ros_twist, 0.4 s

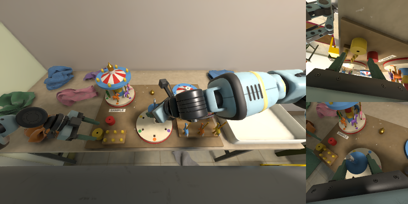R 429 -4 160, 44 46 -77, 72 -70 -1, 55. L 373 276 71, 9 -64 -76, 99 14 0, 67. Base. Head 0 51. Camera 176 0 535, 62 0 -78, 0 -100 0

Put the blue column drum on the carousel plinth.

right_twist: {linear: {x: 0.000, y: 0.002, z: -0.181}, angular: {x: 0.00, y: 0.00, z: 0.00}}
right_gripper: {position: 0.042}
left_twist: {linear: {x: 0.000, y: 0.000, z: 0.000}, angular: {x: 0.00, y: 0.00, z: 0.00}}
left_gripper: {position: 0.067}
cmd_vel: {linear: {x: 0.000, y: 0.000}, angular: {z: 0.000}}
head: {pan: 0.00, tilt: 0.00}
